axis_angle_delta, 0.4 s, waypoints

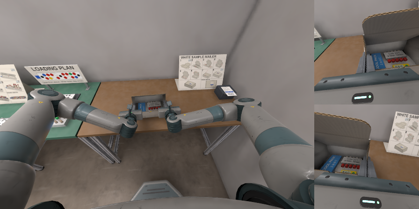R 645 -98 103, 93 4 -37, 4 -100 -1, 2. L 634 125 103, 93 5 -37, 6 -100 1, 2. Base. Head -4 47. Camera 135 -6 645, 67 -5 -74, -7 -100 0

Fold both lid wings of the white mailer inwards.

right position: 0.0 0.0 0.0; rotation: -0.13 0.14 -0.98 0.5; gripper: 2.0
left position: 0.0 0.1 0.0; rotation: -0.10 0.21 0.97 0.3; gripper: 0.0
base: 0.0 0.0 0.0
